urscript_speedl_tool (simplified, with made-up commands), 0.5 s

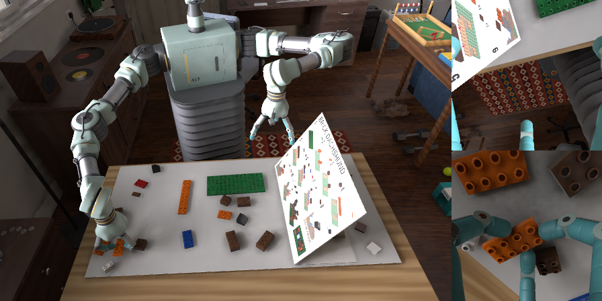R -393 873 504, 0 100 0, 85 0 52, 33, tips 0 -26 132, 19 11 131, -21 13 131. L 138 704 842, 0 100 0, -96 0 -27, 142, tips 0 82 147, 71 -41 147, -71 -41 147. Base. Camera 906, -4 68 73, 100 5 0

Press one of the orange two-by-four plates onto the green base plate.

right: speedl(in_tool([0.046, 0.256, -0.018, 0.01, 0.00, -0.02]), a=5)
right: rq_move(223)
right: set_thumb([0.000, 0.003, -0.001])
right: set_index([-0.003, -0.003, -0.002])
right: set_middle([0.000, 0.000, 0.000])
left: speedl(in_tool([-0.001, 0.001, 0.000, 0.00, 0.00, 0.00]), a=5)
left: rq_move(0)
left: set_thumb([0.000, 0.000, 0.000])
left: set_index([0.000, 0.000, 0.000])
left: set_middle([0.000, 0.000, 0.000])
set_base([0.000, 0.000, 0.000])
